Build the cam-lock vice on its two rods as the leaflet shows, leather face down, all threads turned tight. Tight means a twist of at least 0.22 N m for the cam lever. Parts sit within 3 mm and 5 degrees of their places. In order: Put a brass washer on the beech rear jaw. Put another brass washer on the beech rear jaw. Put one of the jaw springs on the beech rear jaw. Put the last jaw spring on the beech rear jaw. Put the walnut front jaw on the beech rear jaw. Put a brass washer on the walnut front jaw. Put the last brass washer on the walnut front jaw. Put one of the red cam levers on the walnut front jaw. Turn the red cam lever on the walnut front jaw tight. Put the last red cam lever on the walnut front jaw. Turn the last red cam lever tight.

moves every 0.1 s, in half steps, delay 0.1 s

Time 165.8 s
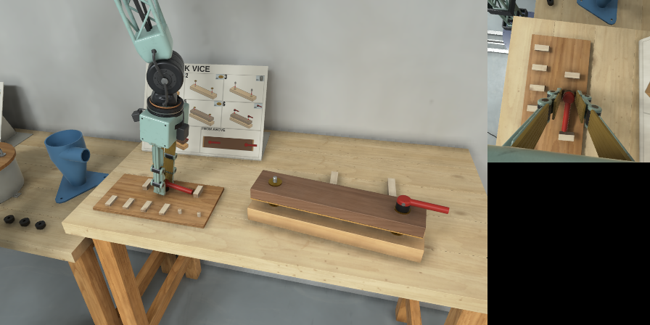C533 R440661471482598506531500595031e421466450

hold
hold
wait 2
R502480500
R508456497
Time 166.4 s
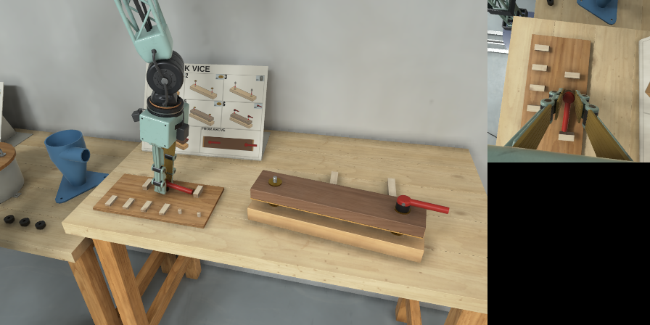C533 R440661471482598506531500595029e421466450

R537432488500496498500
R570424478502490496500
R599428471502480496500
R613438468501474492500
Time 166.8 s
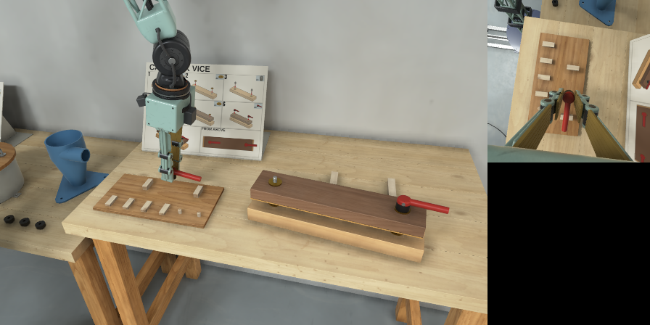C533 R449647468484598506526499597029e417458445

R619448467499472490500
R621454467498472486500
R623458466498470486500
R625462464498470486500
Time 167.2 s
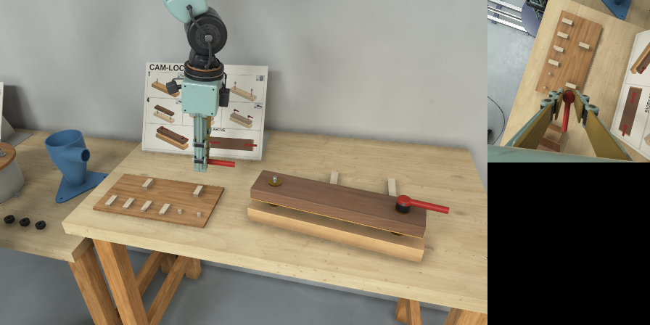C533 R473636461488599504506497600029e418456436

R627466464498470486500
R627470464498470486500
R627474464498472486500
R623480464496474486500
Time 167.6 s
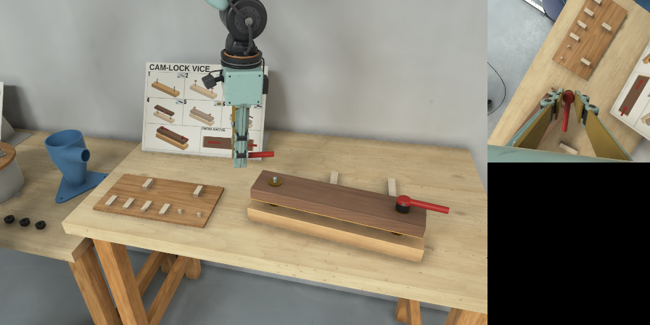C533 R499629454494600502485497599029e423459430

R609492468497482488500
R588504476499490490500
R557516486
R529520493499498494500
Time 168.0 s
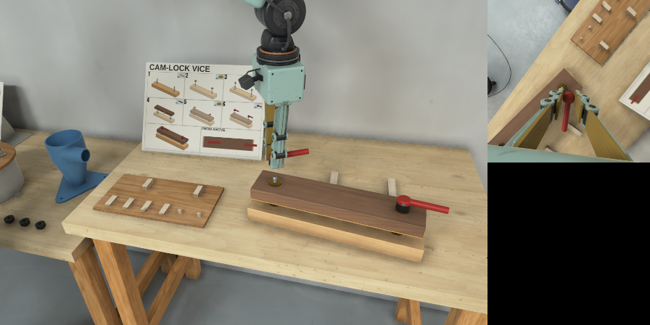C533 R519627448498600500473499596029e430468426

R508516499
hold
hold
R500500500
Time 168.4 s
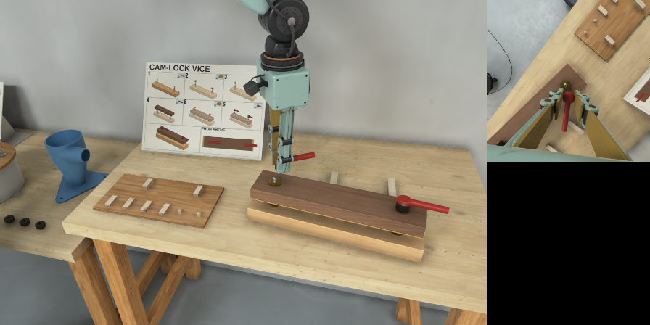C533 R521630447500600500473500596029e432470426

hold
hold
hold
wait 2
R491502491499500506500
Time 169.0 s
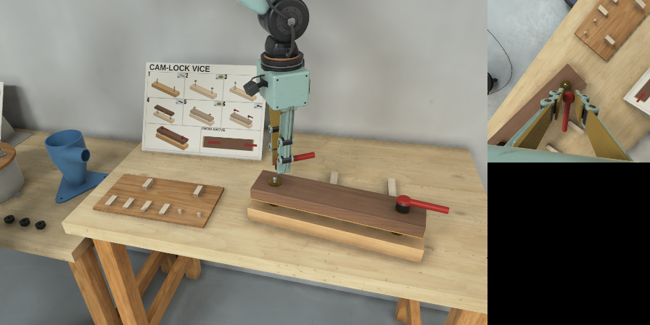C533 R521630447500600500473500596029e432470426

R484506482497500512500
R483510478498500514500
R486508481497502512500
R491508489
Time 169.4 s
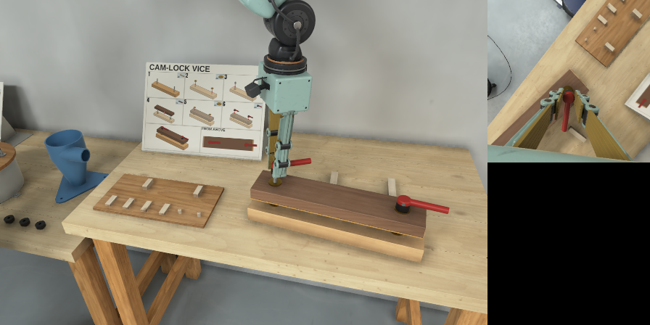C533 R518631444493600499473499596029e434473425

R498510496
R500510500
R500510500
R500508500
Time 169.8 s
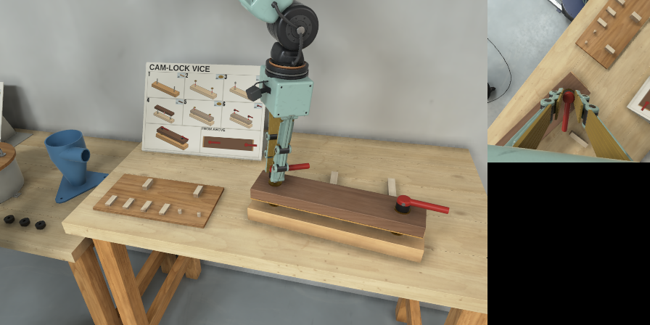C533 R518633443491600498474500597029e435475425

R500510500
hold
hold
hold
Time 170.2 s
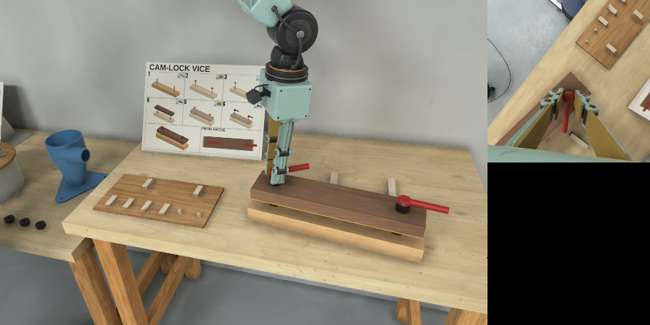C533 R518635443491600498474500597029e436476425

hold
R500504500
R500506500500500500515
hold
hold
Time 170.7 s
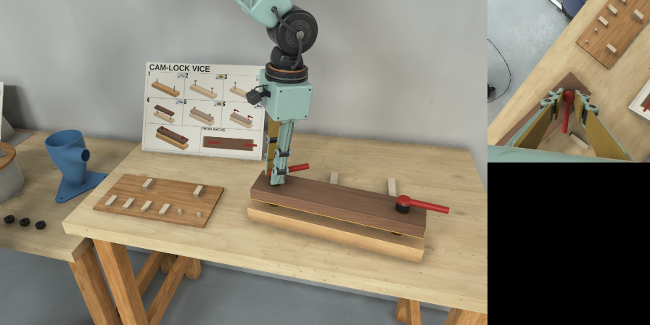C533 R518635443491600498474500597029e436476425

R500502500
hold
hold
R475500495
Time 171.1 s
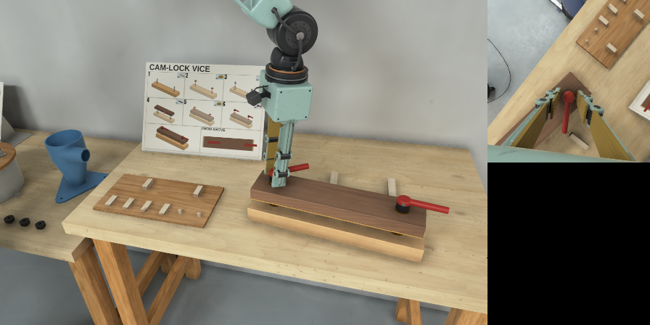C533 R518636443491600498474500597044e436476425

R451500491
R428496488500500498500
R427494492502500496460
R446494518501500494460
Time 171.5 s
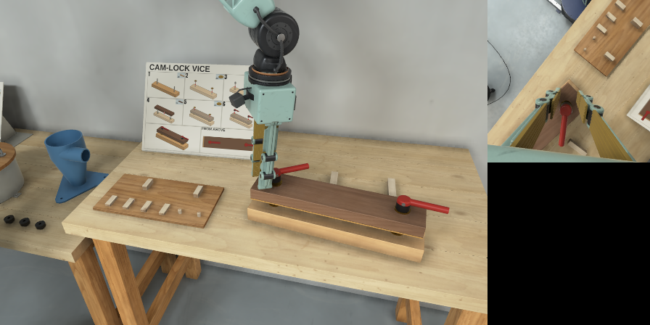C533 R507636441492600498474500597044e432470424

R475496549502500496460
R514502575500500498460
R549502577500500498469
R583500557502500496500
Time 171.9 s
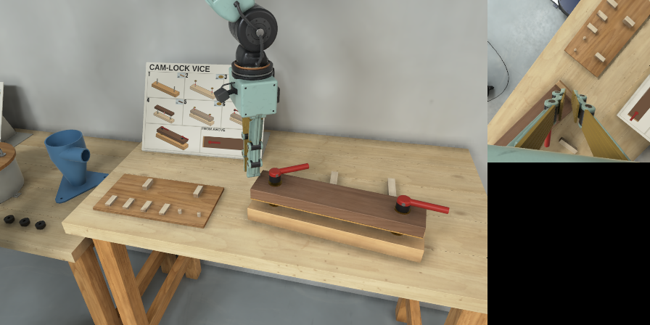C533 R505635451497600499474500597010e428465429

R606502527503500494500
R612502476
R597502433
R557500399
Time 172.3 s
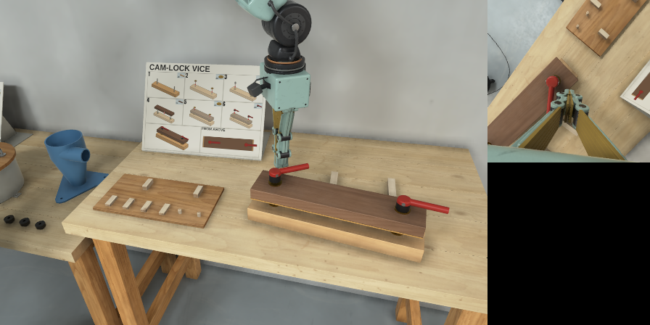C533 R525635454498600499474501597000e435477432

R512500388
R459498400
R422498426
R399500475
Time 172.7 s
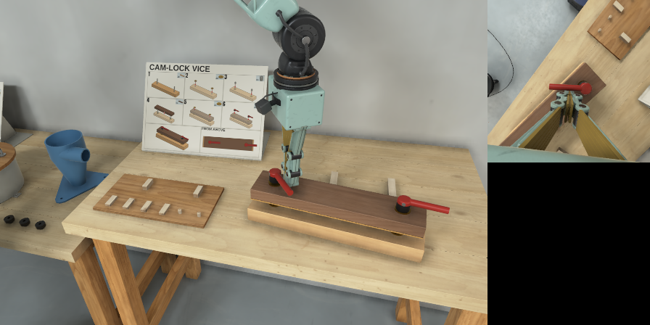C533 R524635433500600501474499597000e437476419

R398498521
R421500569496502502500
R456500597
R511502605
